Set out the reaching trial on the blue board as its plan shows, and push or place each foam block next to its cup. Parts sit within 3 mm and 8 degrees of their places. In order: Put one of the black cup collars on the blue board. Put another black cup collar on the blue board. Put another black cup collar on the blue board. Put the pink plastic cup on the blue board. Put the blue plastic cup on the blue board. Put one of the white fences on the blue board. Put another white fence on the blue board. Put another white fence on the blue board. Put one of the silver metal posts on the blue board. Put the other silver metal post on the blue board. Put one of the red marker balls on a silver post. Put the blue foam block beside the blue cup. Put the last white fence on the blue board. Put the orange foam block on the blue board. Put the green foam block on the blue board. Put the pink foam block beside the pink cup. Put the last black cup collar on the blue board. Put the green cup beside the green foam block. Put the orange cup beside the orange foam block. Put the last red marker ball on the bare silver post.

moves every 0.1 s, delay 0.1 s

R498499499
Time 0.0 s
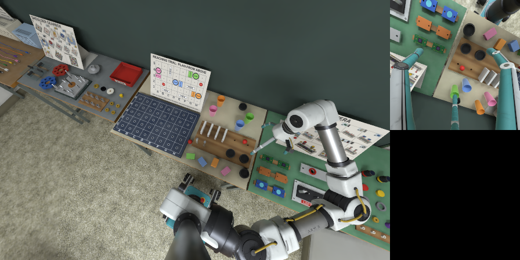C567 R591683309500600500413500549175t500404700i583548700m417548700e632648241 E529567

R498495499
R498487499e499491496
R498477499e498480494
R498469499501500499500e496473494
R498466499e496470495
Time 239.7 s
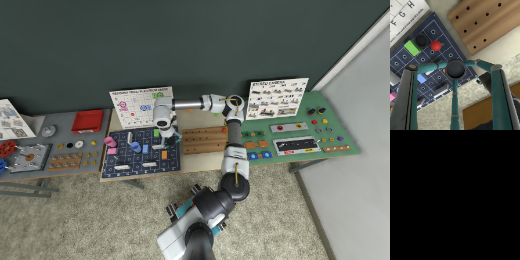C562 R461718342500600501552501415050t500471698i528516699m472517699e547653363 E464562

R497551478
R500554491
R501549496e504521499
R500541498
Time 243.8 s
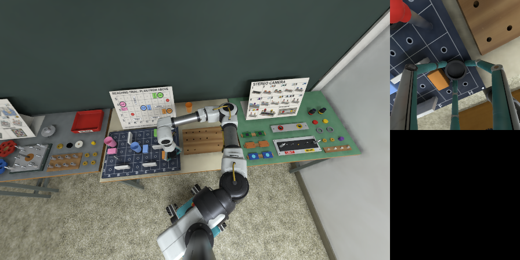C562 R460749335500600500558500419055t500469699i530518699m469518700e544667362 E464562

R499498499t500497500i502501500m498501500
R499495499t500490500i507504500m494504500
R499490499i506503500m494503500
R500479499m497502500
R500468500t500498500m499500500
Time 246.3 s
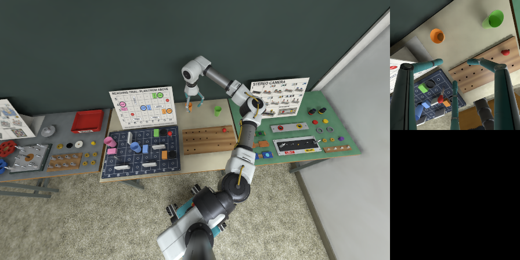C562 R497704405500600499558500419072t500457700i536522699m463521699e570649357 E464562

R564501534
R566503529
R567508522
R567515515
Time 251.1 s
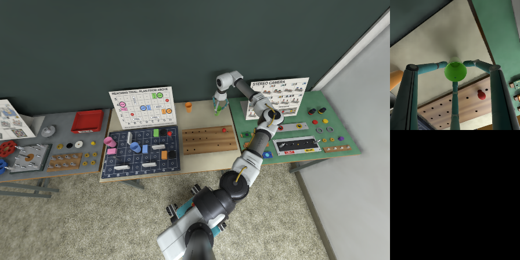C562 R543736420500600500559500419047t500471699i526516699m474516699e591657345 E464562

R453480479500495500500
R441487474500494500500
R436491471500494500500e479498514
R434494470500494500500
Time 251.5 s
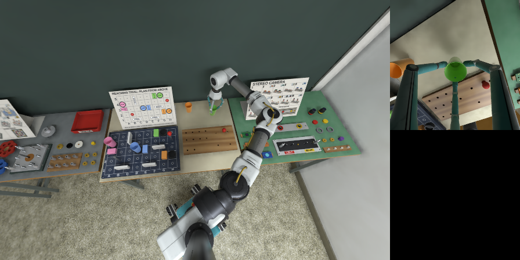C562 R531729415500600500563500422047t500471699i526516699m474516699e589656347 E464562

R434494470500494500500
R434495470500494500500
R434495470499494500500
R433495469499494500500i484492496
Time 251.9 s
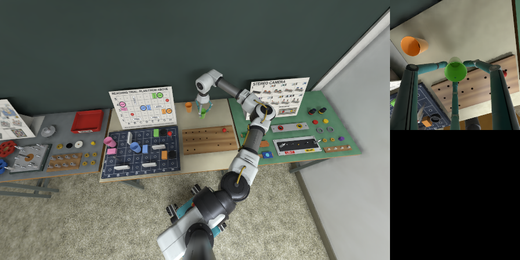C562 R510727406500600500568500426047t500471699i526516699m474516699e581655351 E464562

R434495469499494501500
R434495469500494501500
R434495470500494501500e458499514
R434495470500494500500
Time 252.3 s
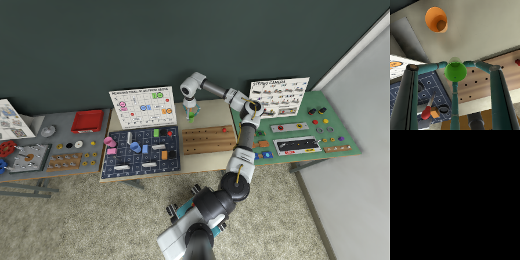C562 R489726397500600499573500431047t500471699i526516699m473516699e569655357 E464562

R433495470500494500500
R434495470500494500500
R435495471501494501500
R437494472501494501500
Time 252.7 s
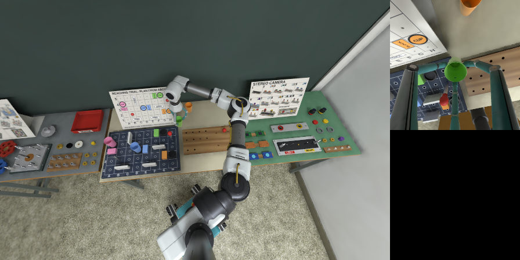C562 R468725388500600499577499436047t500471699i526516699m473516699e552655362 E464562

R442495474501495501500
R449497476500495500500
R459502480500496500500
R471509486500497500500
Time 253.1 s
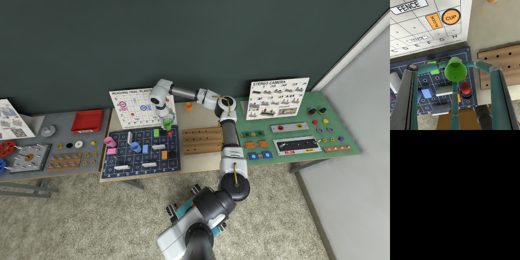C562 R449724380500600500581500441047t500471699i526516699m473516699e536655363 E464562

R483513491500498501500
R492514495
R497510497
hold
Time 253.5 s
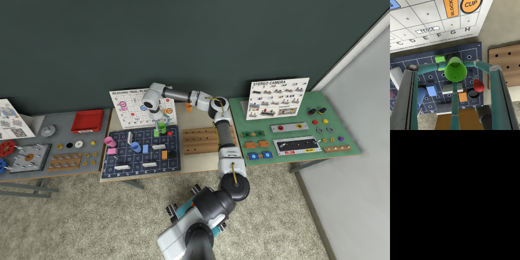C562 R442728377500600500582500443047t500471699i526516699m473516699e530657363 E464562

hold
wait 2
R500499500
hold
R499500501
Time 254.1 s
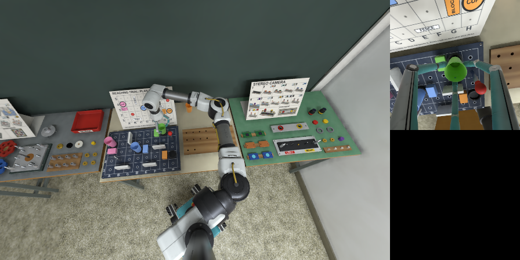C562 R441729377499600500583500444047t500471699i526516699m473516699e530657363 E464562

R499501500
R499502500i485490495m515493496
R500503499
R500503499
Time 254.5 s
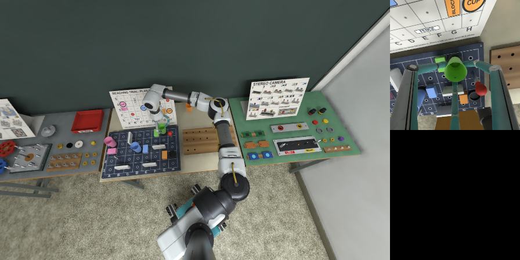C562 R441730377499600500583500444047t500471699i526516699m473516699e529658363 E464562

R500504498
R500504498
R500505498
R500505499i484492496m514493497
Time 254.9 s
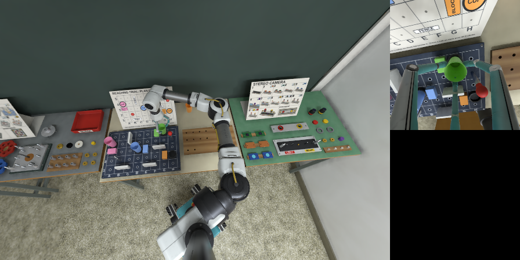C562 R441732377499600500583500444047t500471699i526515699m474516699e529658363 E464562

R500504499
R500503499
R500502498
R500501498
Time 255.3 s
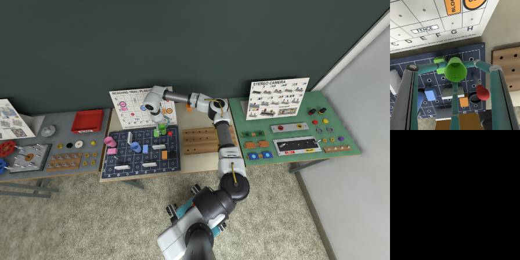C562 R441733377499600500583500444047t500472699i526516699m473516699e529659363 E464562

hold
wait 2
R500499499500500499500t500507499i489493497m511494498
Rt500502499i496498499m504498499
R500498498t500499500i500501500m500501500
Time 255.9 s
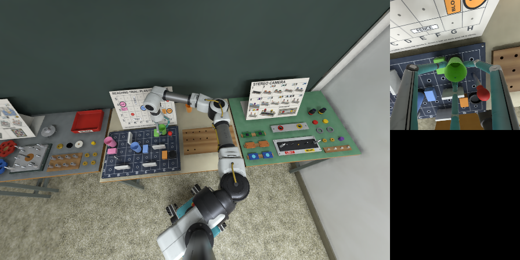C562 R441734377499600500583500444047t500471699i526516699m473516699e529659363 E464562

Rt500499500i501501500m499501500
R500498498t500499500i501501500m499501500
Rt500498500i502501500m498501500
R499494499t500494500i505502500m495503500
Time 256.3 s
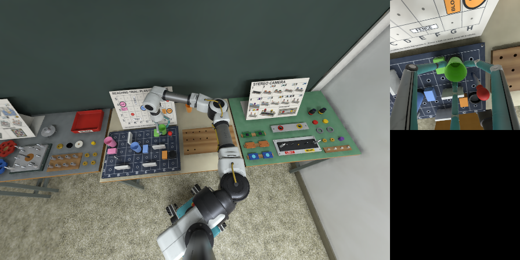C562 R441734377500600500583500444051t500470699i528517699m472517699e529659363 E464562

R500489499t500491500i507503500m494503500
R501478499
R506468500
R519461504e520481501
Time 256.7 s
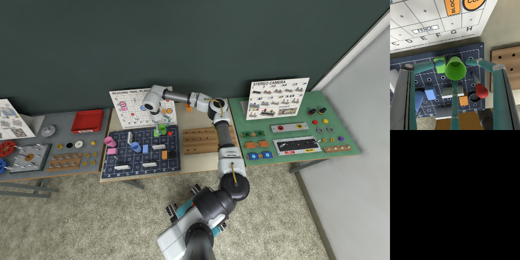C562 R441731377500600499583500444066t500461699i534520699m466520699e529658363 E464562

R535460510
R551468517
R560477524500500500500
R563488532
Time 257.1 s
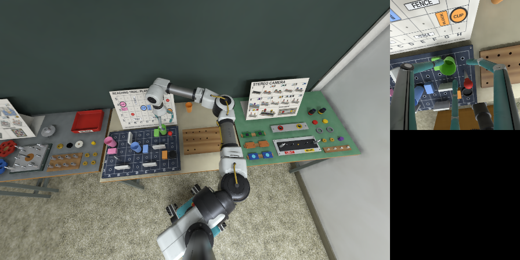C562 R450720381500600500583500444067t500460699i535520699m465520699e538653364 E464562

R561493538
R557497545
R552498551
R545499557
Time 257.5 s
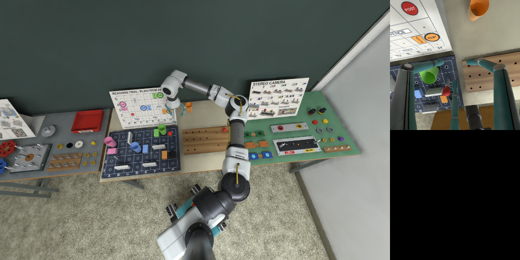C562 R469717392499600500583500444067t500460699i535520699m465520699e553652362 E464562

R538500561
R531504563
R523508562
R516515556
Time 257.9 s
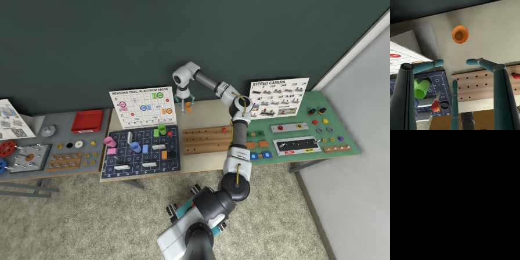C562 R483717411500600499583500444067t500460699i535520699m465520699e556652361 E464562

R511520546
R507525532
R503526519
R501522508
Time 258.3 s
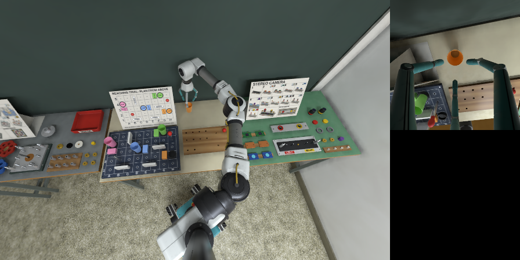C562 R487723428500600499583500444067t500460699i535520699m465520699e548654362 E464562

R500515503
R500508499
R500503498
hold
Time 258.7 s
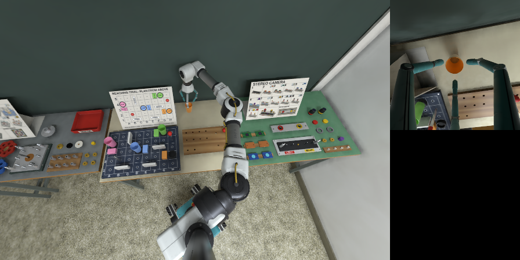C562 R488730430500600499583500444067t500460699i535520699m465520699e546657362 E464562

hold
hold
R499501498
R499505498
R499512498
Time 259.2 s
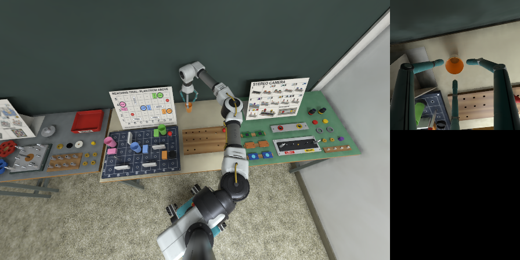C562 R488730430500600500583500444067t500460699i535520699m465520699e547657362 E464562

R499517498
R500519498
R500518498
R500513498
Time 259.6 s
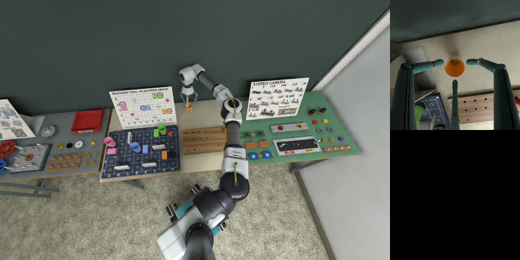C562 R488735430500600500583500444067t500460699i535520699m465520699e546659362 E464562

R499509498
R499505498
hold
hold
